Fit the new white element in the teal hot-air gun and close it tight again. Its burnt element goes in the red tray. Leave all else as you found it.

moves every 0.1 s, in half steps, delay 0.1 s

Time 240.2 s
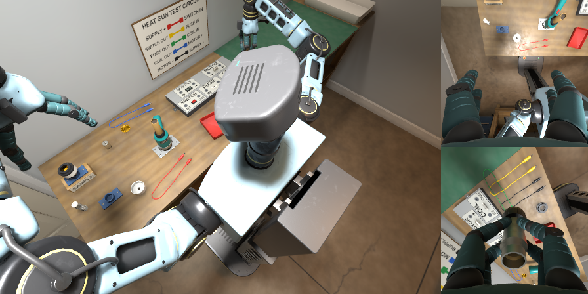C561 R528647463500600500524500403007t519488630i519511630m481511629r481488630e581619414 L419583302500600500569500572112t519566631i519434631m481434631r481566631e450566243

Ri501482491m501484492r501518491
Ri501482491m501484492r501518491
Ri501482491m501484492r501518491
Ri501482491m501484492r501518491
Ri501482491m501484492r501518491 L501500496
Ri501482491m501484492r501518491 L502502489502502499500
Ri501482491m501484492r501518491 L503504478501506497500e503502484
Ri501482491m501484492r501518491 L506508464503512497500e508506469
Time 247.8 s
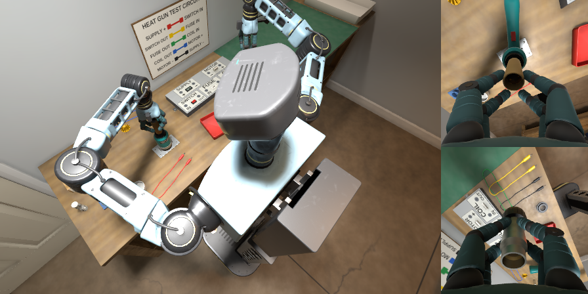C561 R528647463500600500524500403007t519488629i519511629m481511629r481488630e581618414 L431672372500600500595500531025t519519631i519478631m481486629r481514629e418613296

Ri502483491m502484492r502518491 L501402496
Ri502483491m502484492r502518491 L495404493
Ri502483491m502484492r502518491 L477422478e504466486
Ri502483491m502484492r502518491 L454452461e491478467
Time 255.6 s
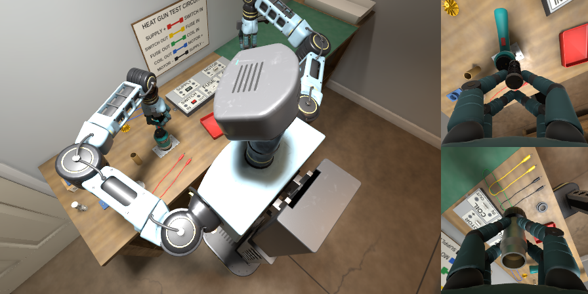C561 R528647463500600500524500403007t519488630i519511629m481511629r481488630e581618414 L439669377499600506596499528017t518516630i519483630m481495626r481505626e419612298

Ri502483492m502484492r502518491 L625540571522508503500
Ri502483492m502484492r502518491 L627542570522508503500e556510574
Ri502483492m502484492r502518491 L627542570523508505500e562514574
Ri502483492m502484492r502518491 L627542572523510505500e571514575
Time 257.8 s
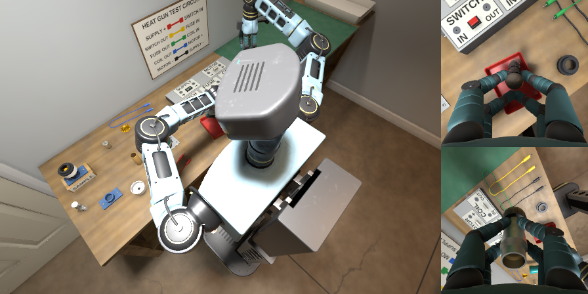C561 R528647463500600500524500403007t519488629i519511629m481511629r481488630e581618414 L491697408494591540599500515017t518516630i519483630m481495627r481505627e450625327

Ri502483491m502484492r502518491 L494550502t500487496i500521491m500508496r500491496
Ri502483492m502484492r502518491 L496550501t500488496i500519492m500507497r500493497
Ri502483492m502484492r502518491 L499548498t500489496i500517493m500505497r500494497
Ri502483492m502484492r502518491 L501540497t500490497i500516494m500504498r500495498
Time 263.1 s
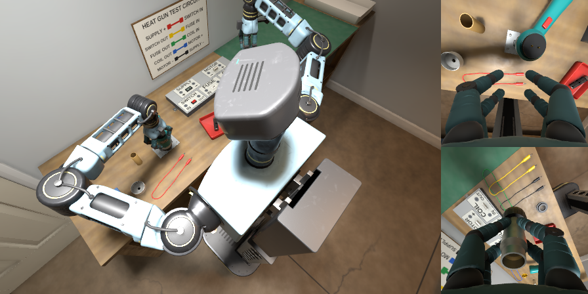C561 R528647463500600500524500403007t519488629i519511629m481511629r481488630e581618414 L434680358499600507551495586034t519525631i519475631m481475631r481525631e412615283

Ri502483491m502484492r502518491 L375506404495460498500
Ri502483491m502484492r502518491 L375506404495460498500
Ri502483491m502484492r502518491 L375506404496460499500
Ri502483492m502484492r502518491 L374506402497460499500
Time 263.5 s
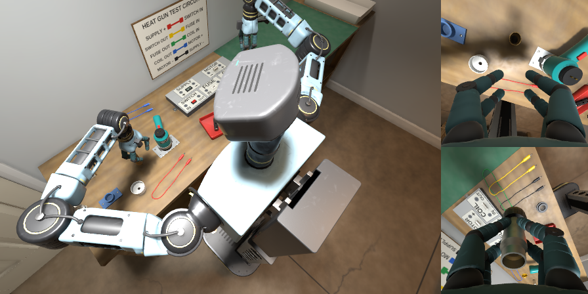C561 R528647463500600500524500403007t519488629i519511629m481511629r481488630e581618414 L415681344500600505532495595034t519525631i519475631m481475631r481525631e409617267

Ri502483492m502484492r502518491 L374506402497460499500
Ri502483492m502484492r502518491 L374506402496460499500e508506438
Ri502483492m502484492r502518491 L375508404496460499500
Ri502483491m502484492r502518491 L376506406496460499500
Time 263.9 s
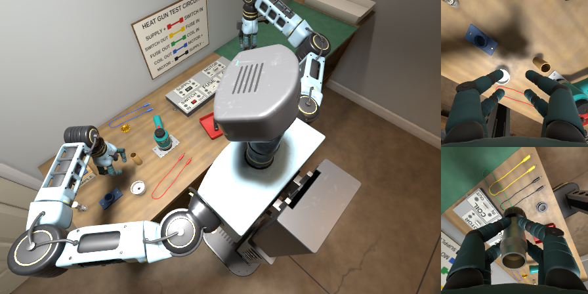C561 R528647463500600500524500403007t519488629i519511629m481511629r481488630e581618414 L395682330500600504511496599034t519525631i519475631m481475631r481525631e410619253

Ri502483491m502484492r502518491 L376506406497462499500
Ri502483491m502484492r502518491 L377506405498462501500
Ri502483492m502484492r502518491 L377508405496460501500
Ri502483492m502484492r502518491 L381514409496460501500
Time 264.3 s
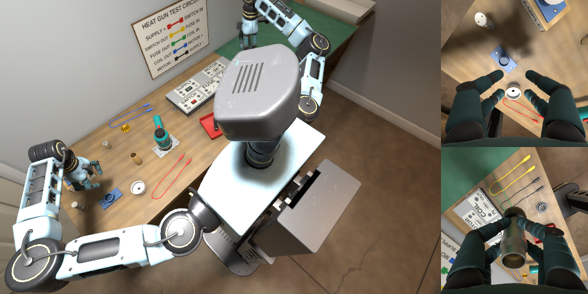C561 R528647463500600500524500403007t519488629i519511629m481511629r481488630e581618414 L376683316501600503490497600034t519525631i519475631m481475631r481525631e411620247

Ri502483492m502484492r502518491 L395526418496462501500
Ri502483492m502484492r502518491 L419544438496464501500
Ri502483492m502484492r502518491 L447554457496470501500
Ri502483491m502484492r502518491 L470552476496476501500
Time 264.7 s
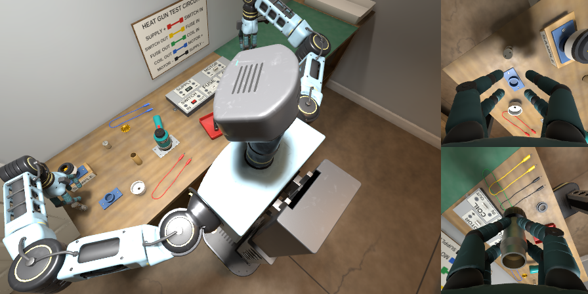C561 R528647463500600500524500403007t519488629i519511629m481511629r481488630e581618414 L360688304501600501470499596034t519525631i519475631m481475631r481525631e411622247

Ri502483491m502484492r502518491 L488540489499484503500
Ri502483491m502484492r502518491 L496524495
Ri502483492m502484492r502518491
Ri502483492m502484492r502518491
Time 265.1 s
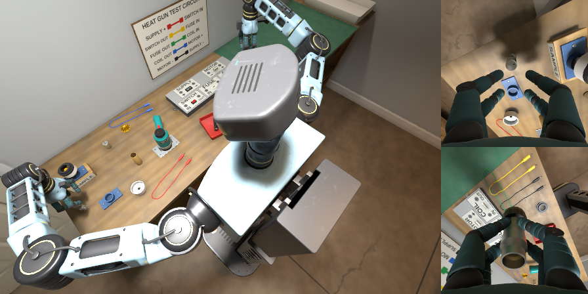C561 R528647463500600500524500403007t519488629i519511629m481511629r481488630e581618414 L357694302500600500462500593034t519525631i519475631m481475631r481525631e411624249

Ri502483492m502484492r502518491
Ri502483492m502484492r502518491
Ri502483492m502484492r502518491
Ri502483492m502484492r502518491
Ri502483491m502484492r501518491
Ri501483491m502484492r501518491 L504498501
Ri501483492m501484492r501518491
Ri501483492m501484492r501518491
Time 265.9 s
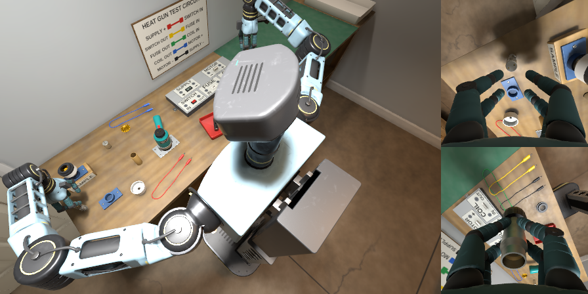C561 R528647463500600500524500403007t519488629i519511629m481511629r481488630e581618414 L357694302500600500462500592034t519525631i519475631m481475631r481525631e411625248

Ri501483492m501484492r501518491
Ri501483492m501484492r501518491
Ri501483492m501484492r501518491
Ri501483492m501484492r501518491
Ri501483492m501484492r501518491 L502500499
Ri501483491m501484492r501518491 L502512495
Ri501483491m501484492r501518491 L501528491500498500500e498504505
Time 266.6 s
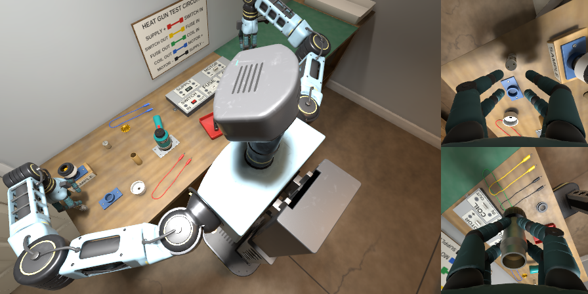C561 R528647463500600500524500403007t519488629i519511629m481511629r481488630e581618414 L357694302500600500462500592034t519525631i519475631m481475631r481525631e411625248

Ri501483492m501484492r501518491 L502544489e496508508
Ri501483492m501484492r501518491 L502552489
Ri501483492m501484492r501518491 L501556491
Ri501483492m501484492r501518491 L502554493t500495500i500505500m500505500r500496500
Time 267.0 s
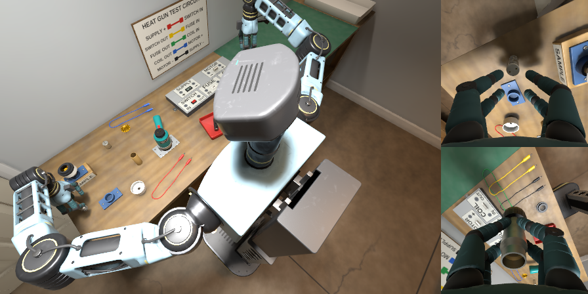C561 R528647463500600500524500403007t519488629i519511629m481511629r481488630e581618414 L357701301500600500461500592034t519525631i519475631m481475631r481525631e410626249

Ri501483492m501484492r501518491 L501546496
Ri501483491m501484492r501518491 L501536497t500495500i500505500m500505500r500496500
Ri501483491m501484492r501518491 L501522497t500496500i500505500m500505500r500496500
Ri501483491m501484492r501518491 Lt500497500r500496500
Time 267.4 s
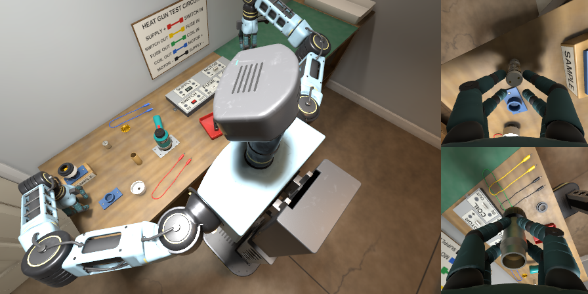C561 R528647463500600500524500403007t519488629i519511629m481511629r481488630e581618414 L357708301500600500461500592024t519520631i519480631m481479631r481521631e410628250

Ri501483492m501484492r501518491 Li500503499m500503499r500498499
Ri501483492m501484492r501518491 Lt500492497i500513495m500513495r500488496
Ri501483492m501484492r501518491 Lt500486494i500523490m500522490r500479491
Ri501483492m501484492r501518491 Lt500485494
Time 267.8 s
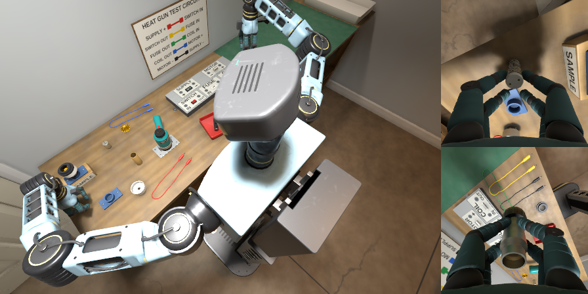C561 R528647463500600500524500403007t519488629i519511629m481511629r481488630e581618414 L357709301500600500461500592019t519517631i519482631m481487629r481515629e410629250

Ri501483491m501484492r501518491 L502500499t500485494i500523490m500514493r500486494
Ri501483491m501484492r501518491 Lt500477489i500535480m500521487r500479487
Ri501483491m501484492r501518491 L502498499t500474485i500539474m500525482r500475482
Ri501483492m501484492r501518491 L502484499500502500500t500472485i500541473m500527481r500473481
Ri501483492m501484492r501518491 L504464501500506500500
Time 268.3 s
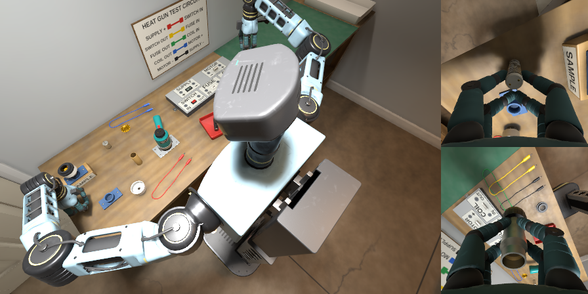C561 R528647463500600500524500403007t519488629i519511629m481511629r481488630e581618414 L357709301500600500461500592017t519516630i519483630m481496626r481506626e410629251

Ri501483492m501484492r501518491 L523444517500520500500i500542472
Ri501483492m501484492r501518491 L544430540500538500500
Ri501483491m501484492r501518491 L570430566500552500500
Ri501483491m501484492r501518491 L589436585500560500500
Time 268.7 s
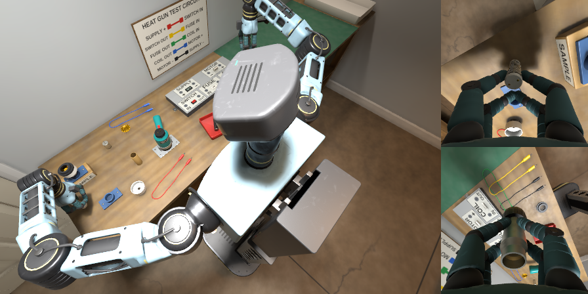C561 R528647463500600500524500403007t519488629i519511629m481511629r481488630e581618414 L360702303500600500469500595017t519516630i519483630m481496626r481506626e411626249

Ri501483491m501484492r501518491 L602444597500562500500
Ri501483492m501484492r501518491 L606448602499564498500e494476536
Ri501483492m501484492r501518491 L608448602499564498500e493474545
Ri501483492m501484492r501518491 L608448602501564497500
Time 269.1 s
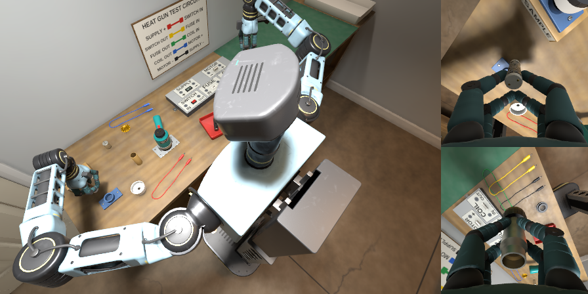C561 R528647463500600500524500403007t519488629i519511629m481511629r481488630e581618414 L374693317499600500500500600017t519516630i519483630m481497626r481506626e410623250

Ri501483492m501484492r501518491 L610448601501564497500
Ri501483491m501484492r501518491 L609448604502564499500
Ri501483491m501484492r501518491 L608448602500564500500
Ri501483491m501484492r501518491 L609448604500564500500
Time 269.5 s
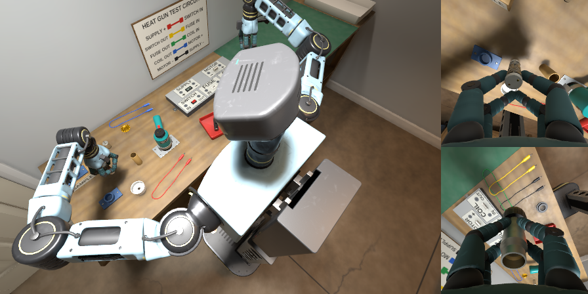C561 R528647463500600500524500403007t519488629i519511629m481511629r481488630e581618414 L390685332500600500534500594017t519516630i519483630m481497626r481506626e409619259

Ri501483492m501484492r501518491 L608450602499562498500e507472593
Ri501483492m501484492r501518491 L608450602501562497500
Ri501483492m501484492r501518491 L607450600501562497500
Ri501483491m501484492r501518491 L607448600502564499500
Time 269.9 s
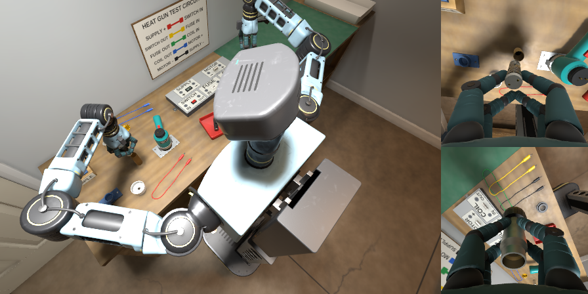C561 R528647463500600500524500403007t519488629i519511629m481511629r481488630e581618414 L407678349500600499563501577017t519516630i519483630m481497626r481506626e410616272

L604450597502562499500
L598454592502560499500
L582478575502554499500
L562502556502548499500
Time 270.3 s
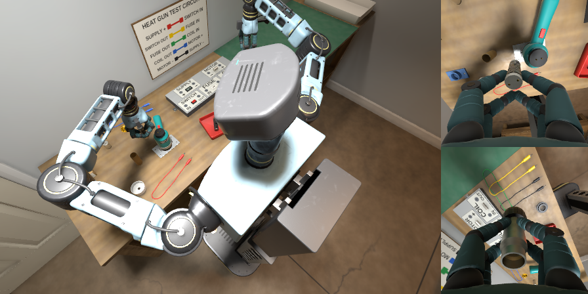C561 R528647463500600500524500403007t519488629i519511629m481511629r481488630e581618414 L423670364500600500585501552017t519516630i519483630m481497626r481506626e414612288

L539522533502536499500
L518528515
L507524502
L501514497500504500500
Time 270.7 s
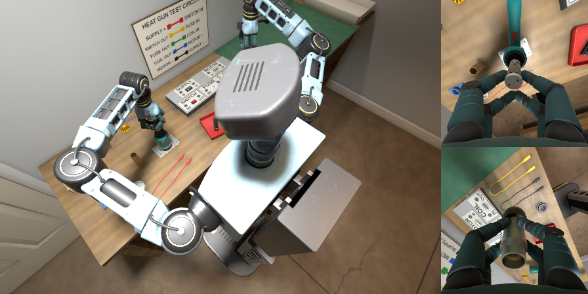C561 R528647463500600500524500403007t519488629i519511629m481511629r481488630e581618414 L431671372500600500595500532017t519516630i519483630m481497626r481506626e418614296

hold
hold
hold
hold
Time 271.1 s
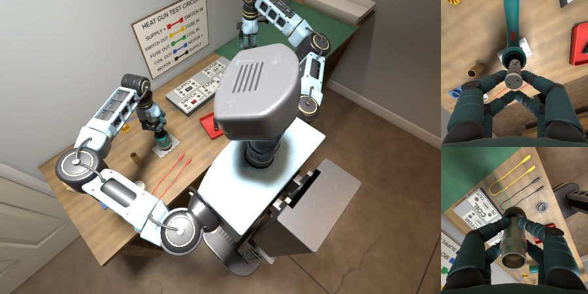C561 R528647463500600500524500403007t519488629i519511629m481511629r481488630e581618414 L431673372500600500595500531017t519516630i519483630m481497626r481506626e418614296

hold
hold
hold
L498498494
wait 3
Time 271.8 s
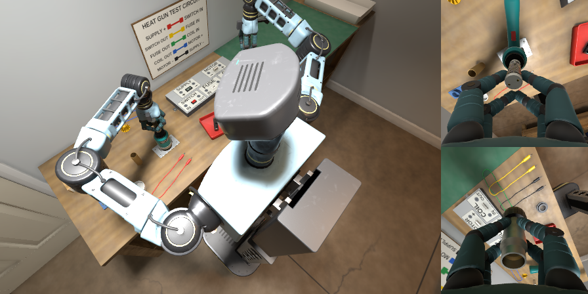C561 R528647463500600500524500403007t519488629i519511629m481511629r481488630e581618414 L431673372500600500595500531017t519516630i519483630m481497626r481506626e418614296

hold
L501502497499504503500
L501506497499508504500
L501508497
L501508497499506504500
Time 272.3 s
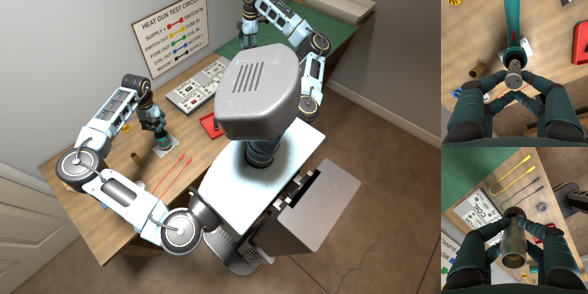C561 R528647463500600500524500403007t519488629i519511629m481511629r481488630e581618414 L431674372499600499596502529017t519516630i519483630m481497626r481506626e418614296

L501508496
L501508496
L501510496
L501510496
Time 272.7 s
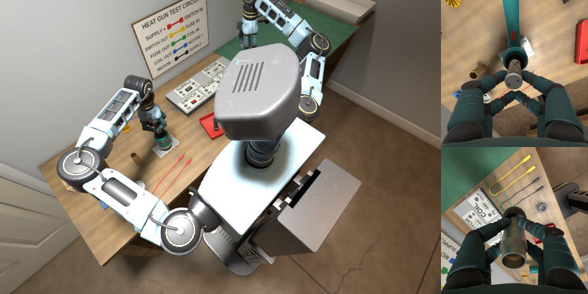C561 R528647463500600500524500403007t519488629i519511629m481511629r481488630e581618414 L431675372497600499596503527017t519516630i519483630m481497626r481506626e418615297

hold
L499504498
hold
hold
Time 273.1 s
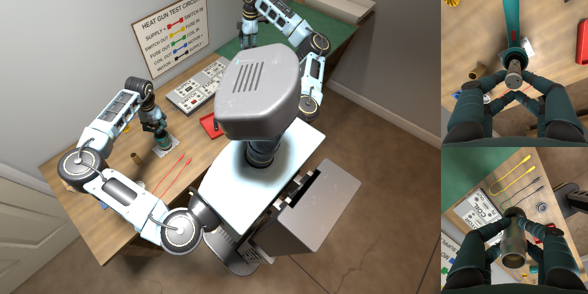C561 R528647463500600500524500403007t519488629i519511629m481511629r481488630e581618414 L431676372497600499596503527017t519516630i519483630m481497626r481506626e418615297

L501500496
Lt500474487i500542471
hold
hold
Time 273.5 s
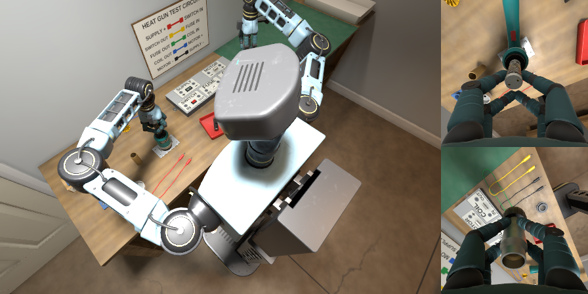C561 R528647463500600500524500403007t519488629i519511629m481511629r481488630e581618414 L431677372497600499596503527017t519516630i519483630m481497626r481506626e418615297

L501504497
L501510497
L501516497
L499522496
L499524496
